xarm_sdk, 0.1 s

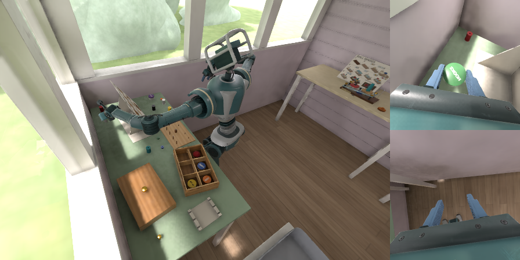R 417 -304 154, 36 -6 -93, -16 -99 0, 56. L 559 586 131, 74 -3 -67, -3 -100 0, 50. Base. Camera -461 901 949, 44 -56 -70, -74 -67 8
right.set_servo_cartesian([416.9, -303.8, 154.1, -179.7, -21.7, -9.6])
right.set_gripper_position(435)
left.set_servo_cartesian([558.8, 585.7, 130.7, 179.6, -47.7, -1.5])
left.set_gripper_position(385)
base.move(0.0, 0.0, 0.0)

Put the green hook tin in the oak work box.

right.set_servo_cartesian([416.9, -304.0, 153.9, -179.7, -21.7, -9.6])
left.set_gripper_position(308)
base.move(-0.6, -0.6, 0.2)
